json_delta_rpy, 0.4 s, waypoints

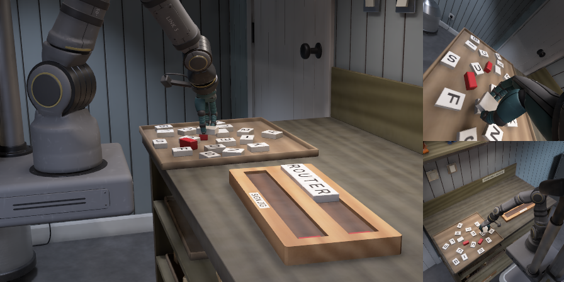R 384 220 73, -1 0 -100, 47 88 0, 29, tips 13 19 104, 18 60 105, 3 60 105. Base. Camera 93 -1165 369, 21 95 -23, 98 -22 -3

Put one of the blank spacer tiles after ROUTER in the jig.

{"arm": {"position": {"x": 106.2, "y": -84.3, "z": 0.3}, "rotation": {"roll": -0.2, "pitch": -0.4, "yaw": -34.7}, "grip": 0.18, "thumb": {"thumb_x": 1.1, "thumb_y": 12.8, "thumb_z": -2.6}, "index": {"index_x": -0.3, "index_y": -8.8, "index_z": -1.8}, "middle": {"middle_x": 0.1, "middle_y": -5.3, "middle_z": -1.6}}}
